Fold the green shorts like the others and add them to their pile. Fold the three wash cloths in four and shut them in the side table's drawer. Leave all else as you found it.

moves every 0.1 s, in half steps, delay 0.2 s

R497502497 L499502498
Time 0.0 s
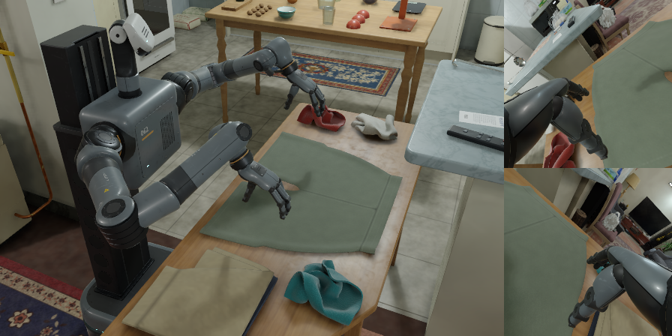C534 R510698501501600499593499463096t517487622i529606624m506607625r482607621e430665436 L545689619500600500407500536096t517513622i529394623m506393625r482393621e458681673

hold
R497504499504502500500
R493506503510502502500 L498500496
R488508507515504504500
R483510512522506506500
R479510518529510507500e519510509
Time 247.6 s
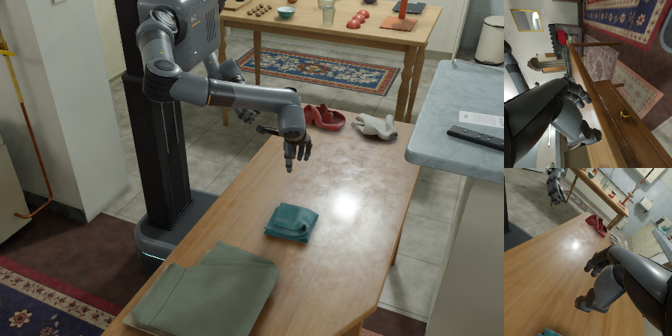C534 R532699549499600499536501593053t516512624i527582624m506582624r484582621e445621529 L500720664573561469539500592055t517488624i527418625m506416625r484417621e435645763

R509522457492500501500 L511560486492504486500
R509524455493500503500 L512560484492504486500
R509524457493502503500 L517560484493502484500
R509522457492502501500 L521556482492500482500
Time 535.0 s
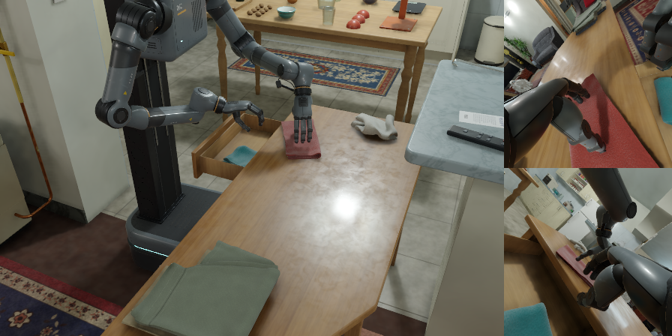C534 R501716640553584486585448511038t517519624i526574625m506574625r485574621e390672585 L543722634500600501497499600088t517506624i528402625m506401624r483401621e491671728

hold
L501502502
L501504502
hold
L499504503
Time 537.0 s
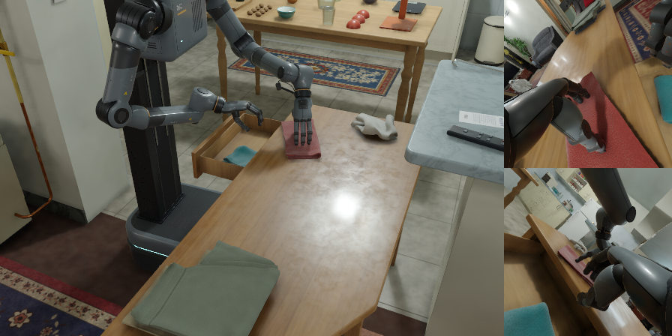C534 R501717641553583485585448511038t517519624i526574625m506574625r485574621e390672587 L543724634500600501497499600088t517506624i528402625m506401624r483401621e491671728

hold
hold
hold
L501502502500498500500m500499500
L501504502498494501500
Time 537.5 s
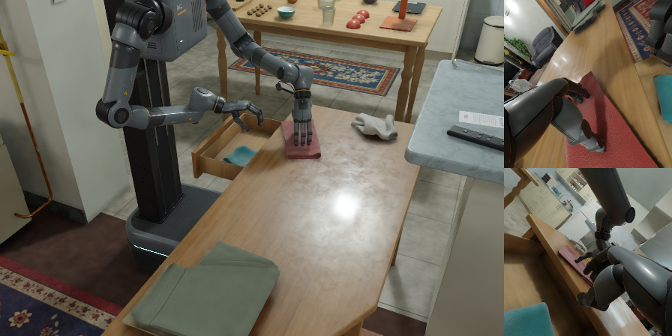C534 R501717641553583485585448511038t517519624i526574625m506574625r485574621e390672587 L543725634500600500498500600088t517506624i528402625m506401624r483401621e491671728

L502504504498490501500
L502504504500488500500t500499500
L502504504500484500500
L502504504500482500500
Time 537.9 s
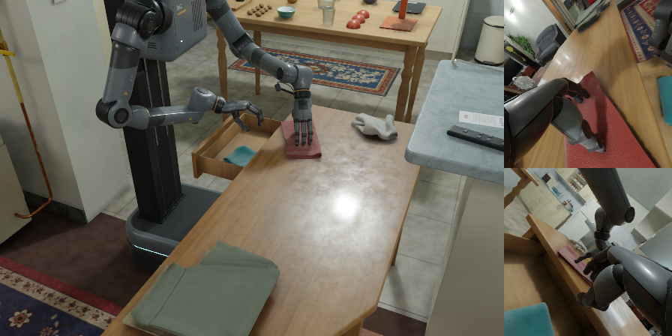C534 R501717641553583485585448511038t517519624i526574625m506574625r485574621e390672587 L543725635500600500492500600088t517506624i528401625m506401624r483401621e489671728

L503504503500480500500
L503504503500480500500
L503504503500480500500
L502504504500480500500m500501501
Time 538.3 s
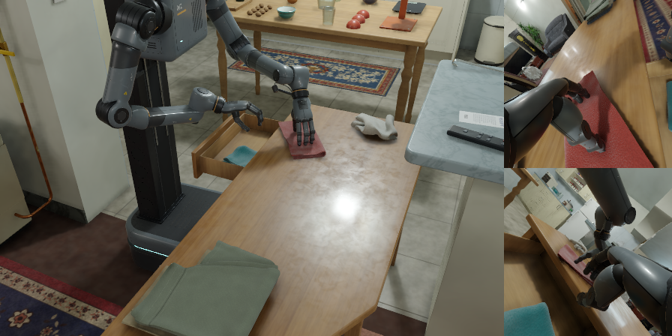C534 R501717641553583485585448511038t517519624i526574625m506574625r485574621e390672587 L544725635500600500478500597088t516505623i528401625m506400624r483401621e485674728

L502504504500480500500t500501501
L504504505500480500500
L504504505500480500500t501500500
L504504505500480500500i500499501
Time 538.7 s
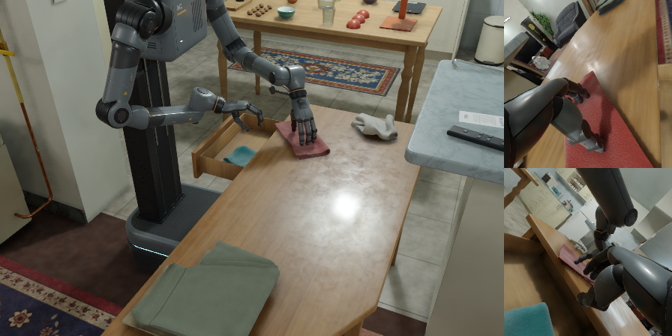C534 R501717641553583485585448511038t517519624i526574625m506574625r485574621e390672587 L544725635500600500466500594088t516506624i528401625m506401625r483401621e482675727

L502504504500482500500
L502504504500484500500t501501500
L503504503500486500500t501499500i500499500m500499500r500501500
L503506503500488500500t501494501i500502500m500501499r500504500
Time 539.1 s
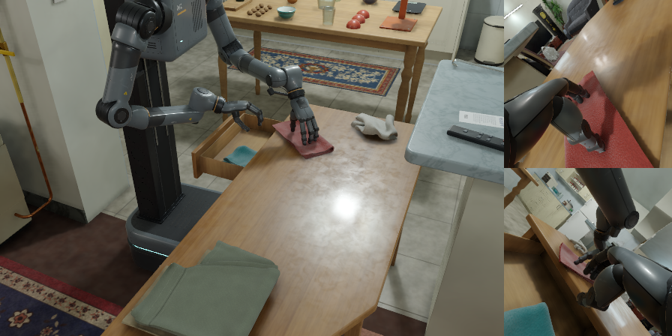C534 R501717641553583485585448511038t517519624i526574625m506574625r485574621e390672587 L545725636501600500453500588088t516505624i528401626m506401625r483401621e478677726

L502506504500490500500t501488502i500505501m500503500
Lt501482502i499508501m500505500
Lt500487501r500502500
Lt500494500i500503500m500502500
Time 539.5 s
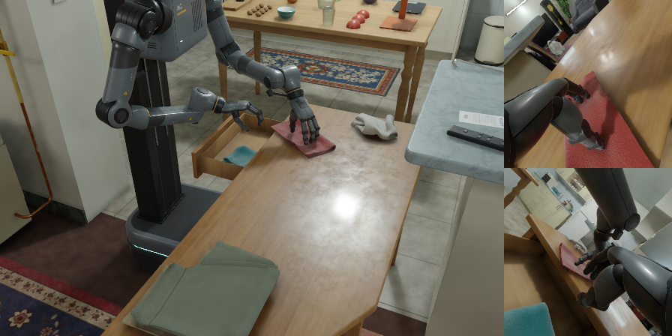C534 R501717641553583485584448511038t517519624i526574625m506574625r485574621e390672587 L545725636501600500446501584078t517498625i528404626m506403625r483405621e475678724

Lt500501499i500499499r500502500
Lt500503499r500502500
Lt500503499r500503500
L501504502499498503500m500501500r500503500
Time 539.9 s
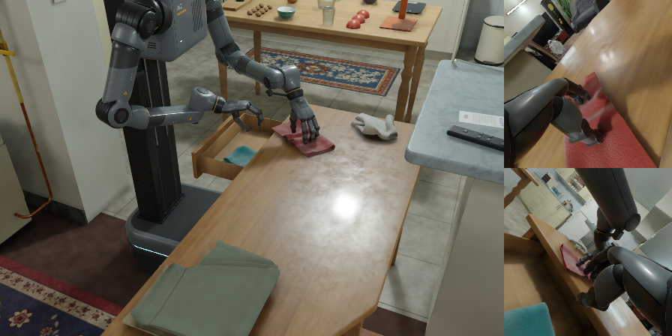C534 R501717641553583485584448511038t517519624i526574625m506574625r485574621e390672587 L545725636501600500446501584071t517494625i528406626m506404625r483406621e475678724

L499504503499494503500t500503500r500503500
L500504504501490502500m500502500
L498502505501486502500
L496504506500482500500t501502500m500501500r500501500
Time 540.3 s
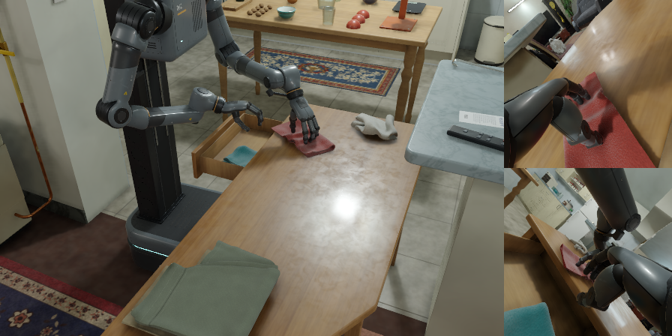C534 R501717641553583485585448511038t517519624i526574625m506574625r485574621e390672587 L545725636500600500443500582075t516496624i528405625m506405625r484410621e474678724

L496504506500480500500
L497502508500478500500
L497504508501478502500
L497504508501478502500
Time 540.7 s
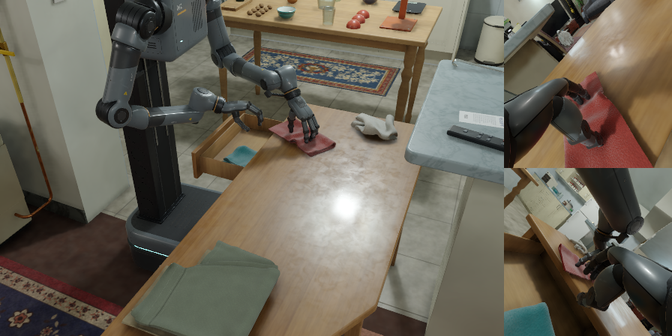C534 R501717641553583485585448511038t517519624i526574625m506574625r485574621e390672587 L544725637500600500434500575076t517498624i528405625m506405625r484411621e470679722

L496502506500478500500
L496502506500478500500
L498504505500480500500
L499504507500480500500
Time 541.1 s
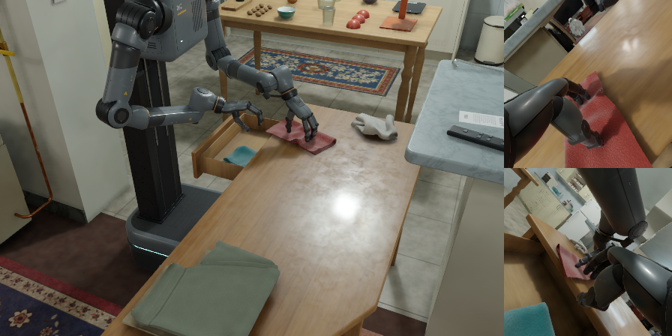C534 R501717641553583485585448511038t517519624i526574625m506574625r485574621e390672587 L543725638499600500422500563076t517498624i528405625m506405625r484411621e465680719

L497502508500478500500
L497504508500478500500
L496504506500482500500
L498502505501486502500
